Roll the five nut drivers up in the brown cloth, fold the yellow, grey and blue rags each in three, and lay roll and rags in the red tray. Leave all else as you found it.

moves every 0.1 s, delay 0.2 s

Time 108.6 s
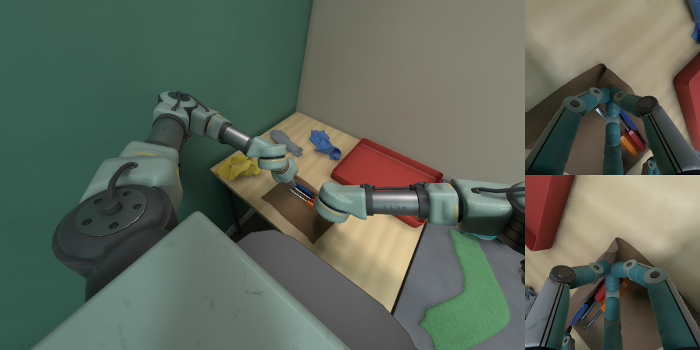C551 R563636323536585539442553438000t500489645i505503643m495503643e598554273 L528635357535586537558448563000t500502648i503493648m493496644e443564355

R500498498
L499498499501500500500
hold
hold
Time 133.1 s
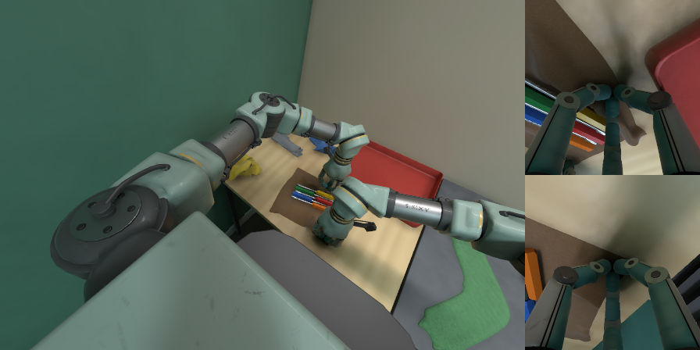C551 R552644302501600500432501427005t500489647i509505646m491506646e608564264 L567644354500600501573500568006t500511646i509494646m490494646e501562349

R482501492499507500500 L499500498500503500500m500500501
R483501493500506500500i502502501 L499500498500503500500i501500500
R484501494500506500500 L499500499500503500500i499500500
R486501494500505500500 L499500499500502500500
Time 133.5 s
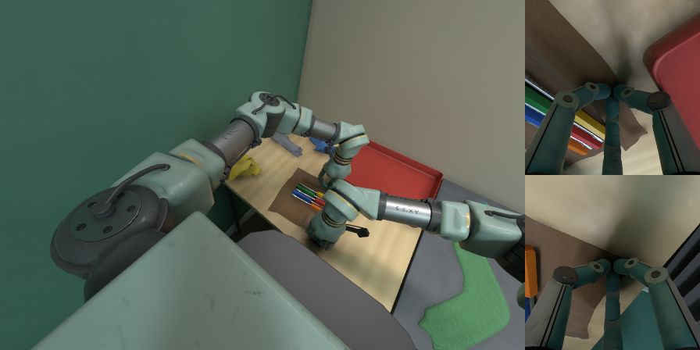C551 R547644300501600500425500433006t500489647i509505646m491506646e605566266 L567644354500600501576500565006t500510647i510494646m491495647e501562349

Lt500502500
L499500499500501500500
hold
R499501498
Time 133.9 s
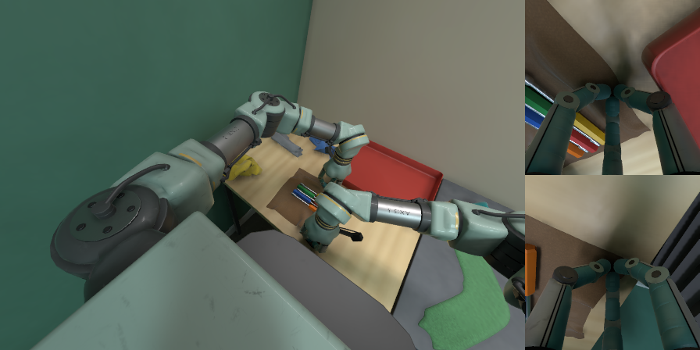C551 R543644299501600500422501437006t500489647i510505646m491506646e602567268 L567644354500600500577500563006t500511647i510495646m491495647e501562349

Lm499499500
hold
R499496498 L498496499t500500501
R500490499t500501499 L498492499
R501483500i501501501 L498486500
R503478502i499500500 L497483500
R507477506500499500500t500500501i499499499 L493482503500499500500t500499499
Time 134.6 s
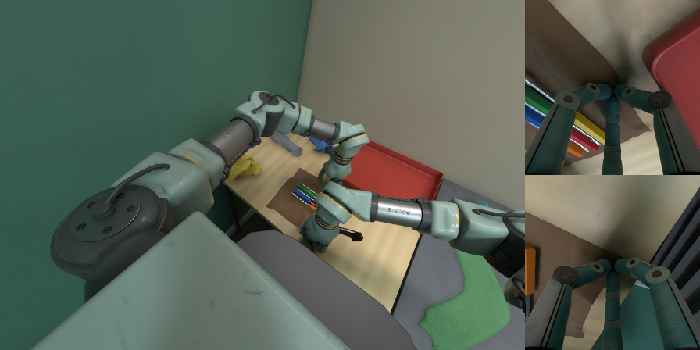C551 R542643299501600500422501437007t500489647i511506647m491506646e602567268 L567643354500600500578500563007t500512647i509495646m490494647e500561349

R513480511 L489483507500498500500
R522484519500497500500 L482485513500496500500
R529488525500496500500 L477487518500495500500
R534489528500495500500 L474487520500494500500
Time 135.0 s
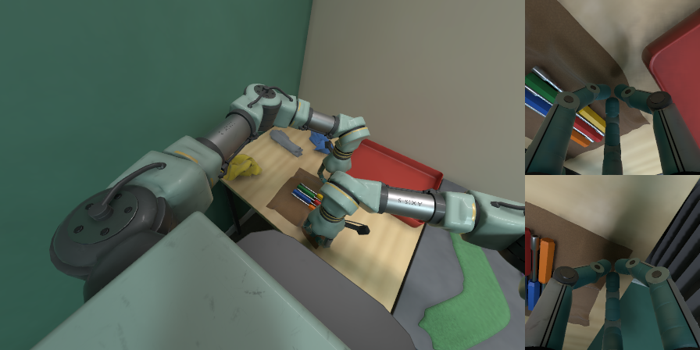C551 R545636301501600500423501437006t500489647i510506647m491506646e604561268 L565638355500600500577500564007t500511647i509495646m490494647e497557351

R535489530500496500500 L473488521500494500500
R535490530500496500500 L473488520500494500500
R534491530500496500500 L474489519500495500500
R531494527501496500500 L478490515500496501500
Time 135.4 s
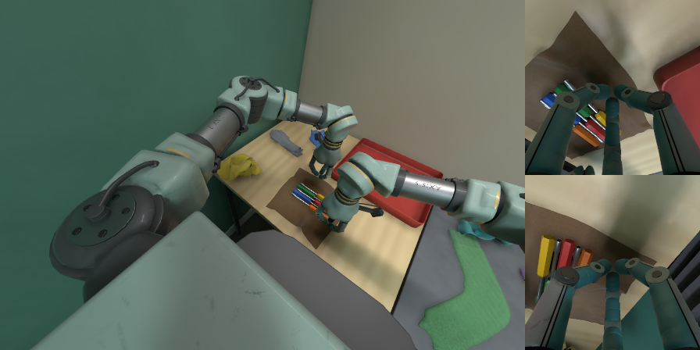C551 R556632311501600499426500433006t500489647i510506646m491506646e607556266 L557633362500600500572500569006t500511646i509495646m490494647e489554354

R527495526501497500500 L481493512
R525497524501498500500 L485495509
R523499524500498500500 L486497508501499500500
R522500523500498500500 L487497506
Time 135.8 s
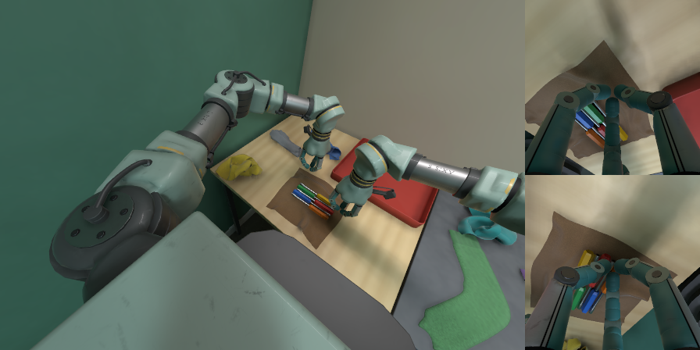C551 R567630322500600499429500430006t500489647i510506646m491506646e607554266 L548630368500600500569500573006t500511646i509495646m490494647e481552356

R521501522 L488498505
R517500518501499500500 L491498504
R513500512501499499500 L494499502
R507499506
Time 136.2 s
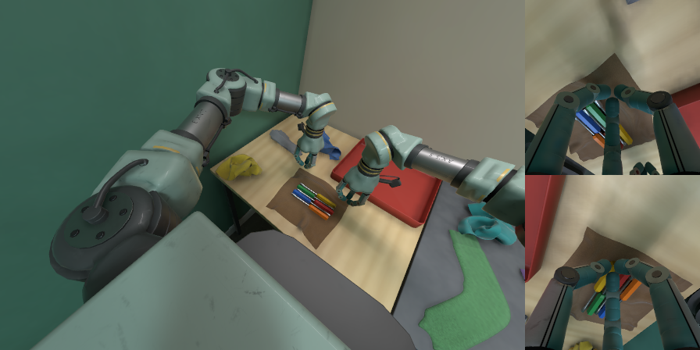C551 R575630331500600499431499428006t500489647i510506646m491506646e604554268 L543630371500600501568499573006t500511646i509495646m490494647e476551357

L498498499
hold
hold
hold
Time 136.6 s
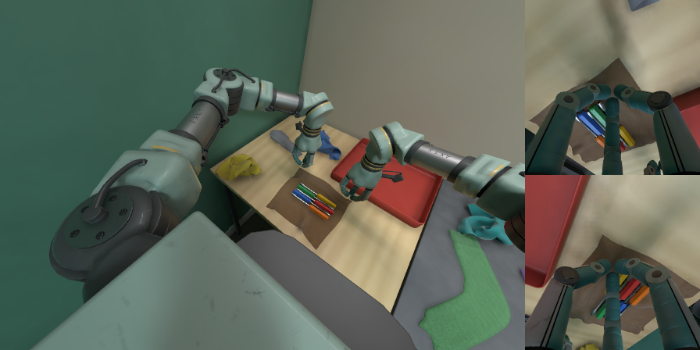C551 R579630334501600500431500427006t500489647i510506646m491506646e602554270 L542630372500600501568499573006t500511646i509495646m490494647e475551357

R497499495500498500500t500496499i503502500m496502500 L498499495500502500500t500505500i504498500m496498500
R493499492500495500500t500487499i510506500m489506500 L495499491500505500500t500513500i511493500m489494500
R488499487500491500500t500482499i515509500m485508500 L490499485500509500500t500517500i515491500m485492500
R483498483500488500500t500486500 L486498479500512500500m488493500
R478499479500484501500 L482499474500515500500
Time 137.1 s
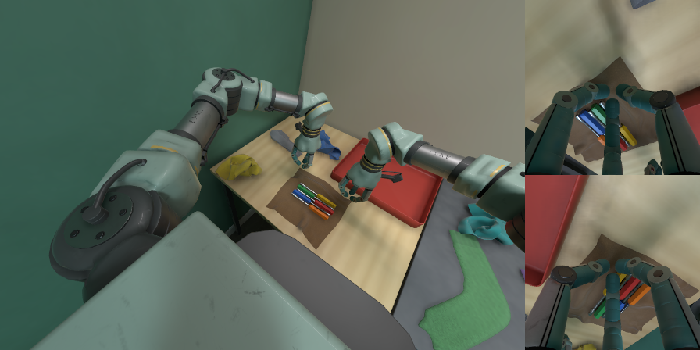C551 R578630334501600500433500426013t500485646i512507646m488507646e602554269 L541630371500600501570500572015t500516646i513493646m487492646e474551357

R475499476500482501500 L480499470500518500500
R474500474500480500500e503499498 L479500468500520500500e484494501
R473499473500480500500m499501500e502498499 L479499468500520501500
R473499473500480500500e502499498 L479499468500520501500
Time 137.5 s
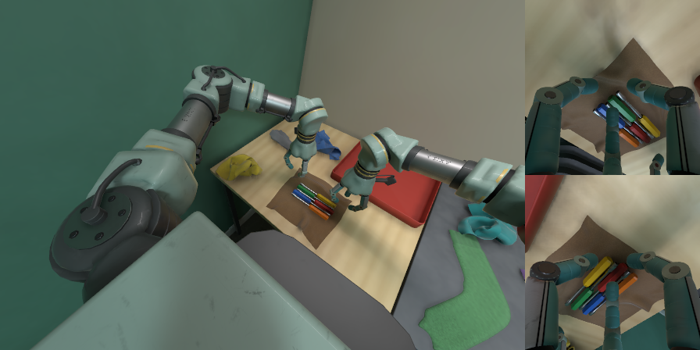C551 R571630327500600500448500415041t500471646i525514646m476514646e605553268 L535630363500600501581499558041t500529646i524486646m475486646e468550357

R473499474500480501500 L478499468499520501500
R473499475500480500500 L478499468499520500500
R472500474499480500500 L478500467500520500500
R472500474499480500500 L478500467500520500500
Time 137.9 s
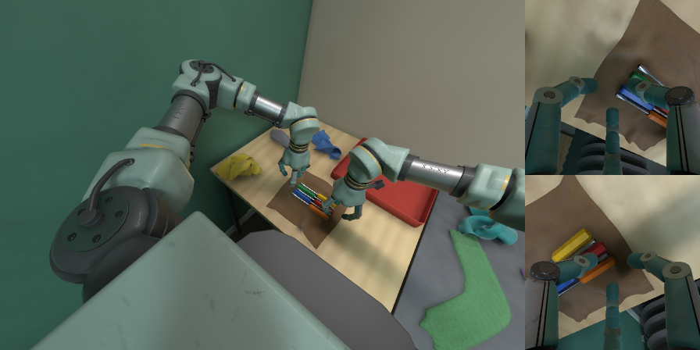C551 R561630318501600500470500404042t500471646i525515646m475515646e606552267 L528630352500600501593500536042t500529646i525485646m475485646e462547358

R473499474500480500500 L479499468500520500500
R475500475500481501500 L480500470500519501500
R477501477500482501500 L482501472500518501500
R480504481499484500500 L484504475500516501500
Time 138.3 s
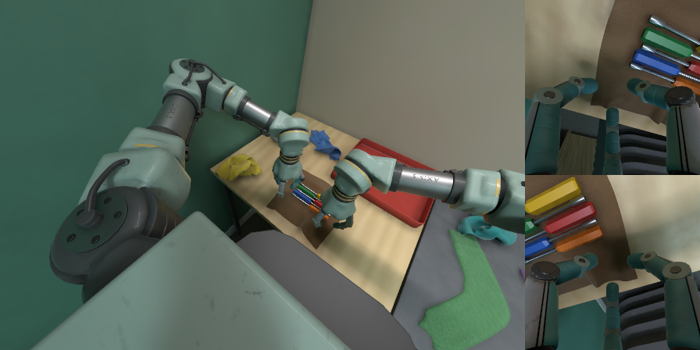C551 R551631309501600500495500400042t500471646i525515646m475515646e604551268 L520631341500600501599500511042t500529646i525485646m475485647e456547358

R482506484500486500500 L487506478499513500500
R484510487500488500500 L490510481499512500500
R486512488500490501500 L491512483500511500500
R489512491500492500500 L494512486500509500500
